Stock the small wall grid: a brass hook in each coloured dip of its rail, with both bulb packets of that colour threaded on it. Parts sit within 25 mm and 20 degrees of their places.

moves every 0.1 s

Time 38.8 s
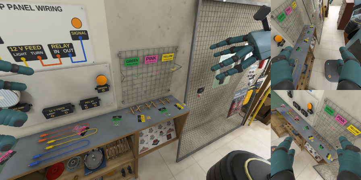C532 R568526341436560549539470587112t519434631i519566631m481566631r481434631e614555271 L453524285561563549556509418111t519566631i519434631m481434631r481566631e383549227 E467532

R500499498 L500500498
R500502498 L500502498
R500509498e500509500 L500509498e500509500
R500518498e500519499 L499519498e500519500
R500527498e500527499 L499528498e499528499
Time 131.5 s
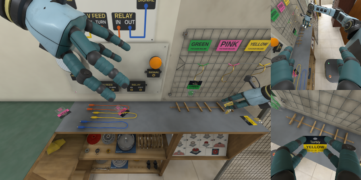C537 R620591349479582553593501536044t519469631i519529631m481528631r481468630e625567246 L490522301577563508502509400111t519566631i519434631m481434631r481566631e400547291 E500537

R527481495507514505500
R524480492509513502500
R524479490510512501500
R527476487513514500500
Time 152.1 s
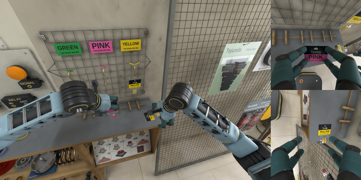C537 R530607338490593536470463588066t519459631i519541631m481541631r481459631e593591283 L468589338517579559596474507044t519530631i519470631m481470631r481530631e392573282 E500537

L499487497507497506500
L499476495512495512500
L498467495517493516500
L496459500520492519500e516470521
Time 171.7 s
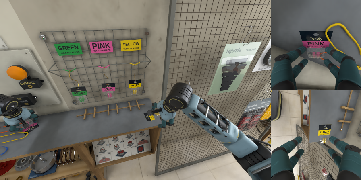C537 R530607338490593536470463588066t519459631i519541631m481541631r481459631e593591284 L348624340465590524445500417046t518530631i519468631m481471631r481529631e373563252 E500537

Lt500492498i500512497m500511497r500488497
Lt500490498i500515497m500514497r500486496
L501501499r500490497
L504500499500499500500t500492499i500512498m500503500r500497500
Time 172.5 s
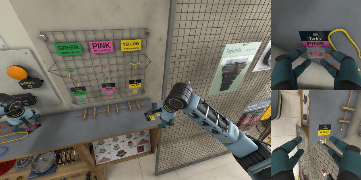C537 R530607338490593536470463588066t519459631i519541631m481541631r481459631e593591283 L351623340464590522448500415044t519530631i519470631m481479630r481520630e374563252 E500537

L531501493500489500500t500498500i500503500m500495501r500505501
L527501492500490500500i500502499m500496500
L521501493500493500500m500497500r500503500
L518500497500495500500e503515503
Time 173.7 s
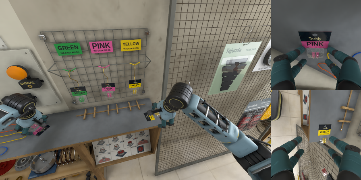C537 R530607338490593536470463588066t519459631i519541631m481541631r481459631e593591283 L364624335460590515465500406056t519537631i519464631m481464631r481536631e375574251 E500537

Lt500508500i500491500
Lt500506500i500493500
hold
L502496498499500498500t500502500
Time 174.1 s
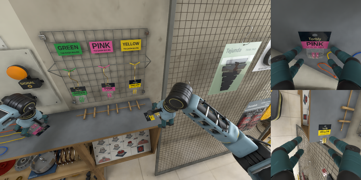C537 R530607338490593536470463588066t519459631i519541631m481541631r481459631e593591283 L364624335460590515465500406071t519544631i519457631m481459631r481540631e375574251 E500537

L504492498499500495500t500498500i500503500m500503500r500497500
L508490496497500488500t500492500i500511500m500509499r500491500
L513491494495501481500t500489500i500517499m500514499r500486499
L516495492494501477500t500499500i500500501m500497500r500503500
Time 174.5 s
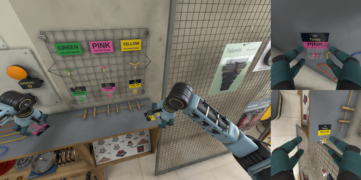C537 R530607338490593536470463588066t519459631i519541631m481541631r481459631e593591283 L366622334470595512465501406058t519538631i519464631m481466631r481534631e375573251 E500537

L516498492494501476500i500495500
L514499493495500479500
L511499494496500483500
L507499496497500489500
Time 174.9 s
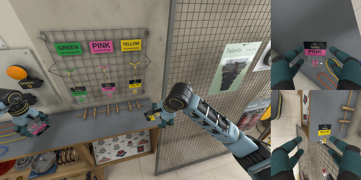C537 R530607338490593536470463588066t519459631i519541631m481541631r481459631e593591283 L370621332491599507465504406064t519541631i519460631m481460631r481540631e376574252 E500537

hold
hold
hold
hold
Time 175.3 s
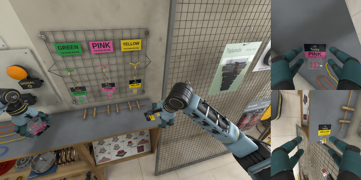C537 R530607338490593536470463588066t519459631i519541631m481541631r481459631e593591283 L372621332499600505465504406065t519541631i519459631m481459631r481541631e376575253 E500537

L501504501498500499500
L501510503496500499500
L502513503495499499500
L502513502
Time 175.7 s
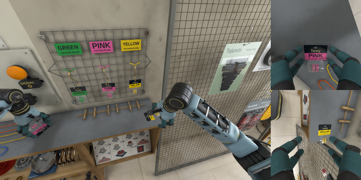C537 R530607338490593536470463588066t519459631i519541631m481541631r481459631e593591283 L372625333500600501465501406065t519541631i519459631m481459631r481541631e378577255 E500537

L502508500498500500500
hold
L501502499
Lt500494500i500506500m500506500r500494500
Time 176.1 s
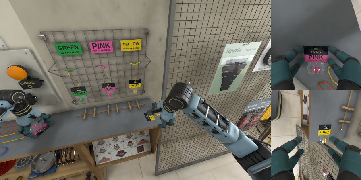C537 R530607338490593536470463588066t519459631i519541631m481541631r481459631e593591283 L372626333500600500465500406066t519541631i519459631m481459631r481541631e378578257 E500537

Lt500488500i500512500m500512500r500488500
Lt500488500i500512500
Lt500496500i500504500m500504500r500497500
Lt500496499i500507499m500507499r500493499
Lt500493499i500512498m500512498r500488498
Lt500491498i500515497m500515497r500485497
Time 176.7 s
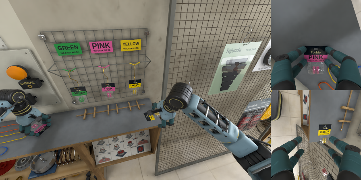C537 R530607338490593536470463588066t519459631i519541631m481541631r481459631e593591283 L372626333500600500465500406044t519530630i519469631m481470631r481530631e378578257 E500537

Lt500491499
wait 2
Le499497501
Le496489500
Le494481499
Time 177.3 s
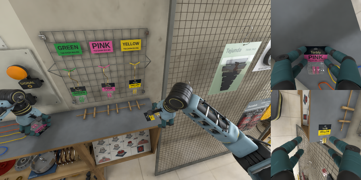C537 R530607338490593536470463588066t519459631i519541631m481541631r481459631e593591283 L372626333500600500465500406044t519530631i519469631m481470631r481530631e378577257 E500537

Le494479499
Le494477500
Le495478500
Le496480501
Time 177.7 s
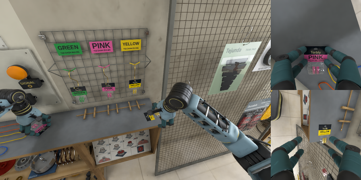C537 R530607338490593536470463588066t519459631i519541631m481541631r481459631e593591284 L372625333500600500465500406044t519530631i519469631m481470631r481530631e376569257 E500537

Le497482501
hold
Le499490501
hold
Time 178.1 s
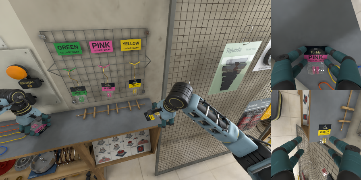C537 R530607338490593536470463588066t519459631i519541631m481541631r481459631e593591284 L372625333500600500465500406044t519530631i519469631m481470631r481530631e375564257 E500537

hold
hold
hold
hold
L500497498503499501500
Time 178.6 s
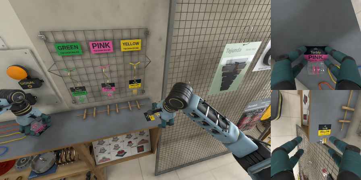C537 R530607338490593536470463588066t519459631i519541631m481541631r481459631e593591283 L372626333500600500465500406044t519530631i519469631m481470631r481530631e375564257 E500537

L500491496507499502500
L501481494513500503500
L503472491518501505500
L508464488522506507500
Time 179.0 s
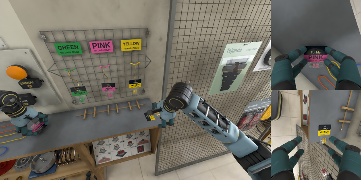C537 R530607338490593536470463588066t519459631i519541631m481541631r481459631e593591283 L372620332496599514465512407044t519530631i519469631m481470631r481530631e373560249 E500537

L514459486524514509500
L524461488519528514500
L533465491512541518500
L540470495504550523500
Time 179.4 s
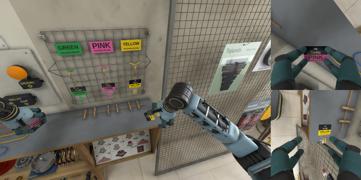C537 R530607338490593536470463588066t519459631i519541631m481541631r481459631e593591284 L379608329489592536436521426044t519530631i519469631m481470631r481530631e371553235 E500537

L543474498499555526500
L544477499495557528500
L544479500493557529500
L544480501492557530500
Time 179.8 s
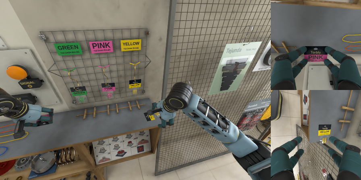C537 R530607338490593536470463588066t519459631i519541631m481541631r481459631e593591284 L393600329484590540403492479044t519530631i519469631m481470631r481530631e371553236 E500537

L544481501492557530500
L545481501491557530500
L546481501491557529500
L546481502491556530500
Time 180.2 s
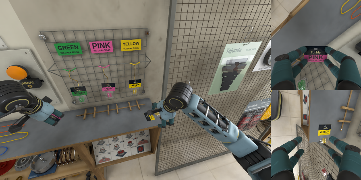C537 R530607338490593536470463588066t519459631i519541631m481541631r481459631e593591283 L407594330481588543417462541044t519530631i519469631m481470631r481530631e372556244 E500537

L547481502492556530500e506511537
L548482502494556530500e510508538
L549481502495556530500e511505537
L550481502496556531500
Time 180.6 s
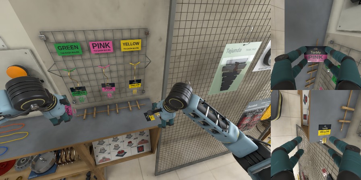C537 R530607338490593536470463588066t519459631i519541631m481541631r481459631e593592283 L422589331480585549473448581044t519530631i519469631m481470631r481530631e374560256 E500537

L550481503498555531500
L551481503500554532500
L552481504502553533500
L553481504505552534500
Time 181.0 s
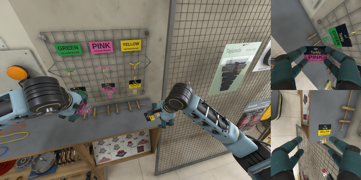C537 R530607338490593536470463588066t519459631i519541631m481541631r481459631e593592283 L438583332483579559541451577044t519530631i519469631m481470631r481530631e380561268 E500537

L554480504507551535500
L554480506509549536500e523491533
L552479509510546537500
L547479513510541536500
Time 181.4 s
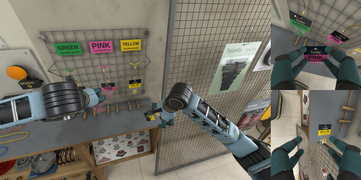C537 R530607338490593536470463588066t519459631i519541631m481541631r481459631e593591283 L455576335490567574589473537044t519530631i519469631m481470631r481530631e387558280 E500537

L540479516510535533500
L528481518508526526500
L517484518506517517500
L508490514504509509500
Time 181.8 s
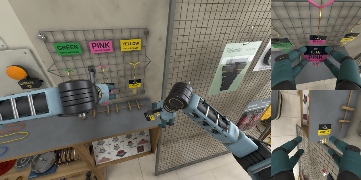C537 R529607338490593536470463588066t519459631i519541631m481541631r481459631e593591283 L464570341494559581599497510044t519530631i519469631m481470631r481530631e394554286 E500537

hold
hold
hold
hold
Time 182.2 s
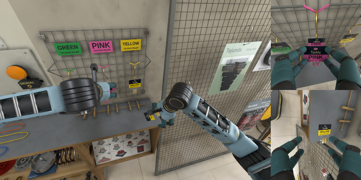C537 R530607338490593536470463588066t519459631i519541631m481541631r481459631e593591283 L465569343495557582600500506044t519530631i519469631m481470631r481530631e394554287 E500537

hold
hold
hold
L499500498
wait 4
L499498501499500500500
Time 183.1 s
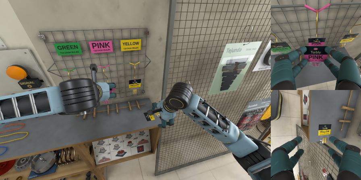C537 R530607338490593536470463588066t519459631i519541631m481541631r481459631e593591283 L465569343495557582600500506044t519530631i519469631m481470631r481530631e394554286 E500537

L499497504
L499494508498500500500
L499494512498501500500
L499496515498501500500
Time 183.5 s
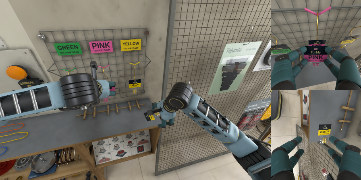C537 R530607338490593536470463588066t519459631i519541631m481541631r481459631e593591283 L464568345495559581600500506044t519530631i519469631m481470631r481530631e394553287 E500537

L499500516
L500506515501500501500
L502511514504500501500
L504513512506500501500
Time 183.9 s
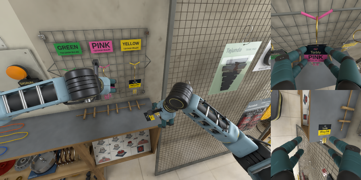C537 R530607338490593536470463588066t519459631i519541631m481541631r481459631e593591283 L464570350495559581600501506044t519530631i519469631m481470631r481530631e395554287 E500537

L506512510508500500500
L505511508508500500500
L503509507508500500500
L501507505507500501500
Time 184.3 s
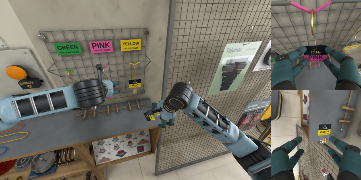C537 R530607338490593536470463588066t519459631i519541631m481541631r481459631e593591283 L465573354494553585600501506044t519530631i519469631m481470631r481530631e396557288 E500537

L500505503506501501500
L500503501
hold
hold
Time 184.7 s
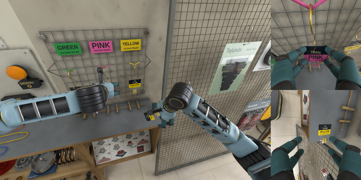C537 R530607338490593536470463588066t519459631i519541631m481541631r481459631e593591283 L466575355495548588600501506044t519530631i519469631m481470631r481530631e395558288 E500537

hold
Lt500492498
Lt500496499i500508499m500508499r500493499
Lt500505500i500498500m500497500r500503500
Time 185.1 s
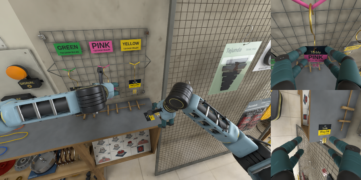C537 R530607338490593536470463588066t519459631i519541631m481541631r481459631e593591283 L466575355495548588600501505044t519530631i519469631m481470631r481530631e395558288 E500537

Lt500511500i500490500m500490500r500510500
Lt500512500i500489500m500488500r500512500
Lt500508500m500491500r500509500
Lt500503500
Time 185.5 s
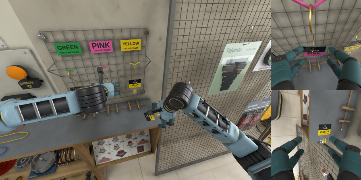C537 R530607338490593536470463588066t519459631i519541631m481541631r481459631e593591283 L466575355495548588600501505064t519541631i519461631m481460631r481540631e395558288 E500537

hold
hold
hold
hold
